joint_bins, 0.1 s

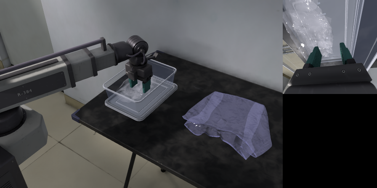R joints 23 66 61 0 -90 -23, 536 -203 63, 0 0 -100, 0 -100 0, 55. Torso joints 562. Camera -304 -924 889, 60 51 -62, 61 -79 -6

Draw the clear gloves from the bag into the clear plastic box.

128 128 128 128 128 128 149 136
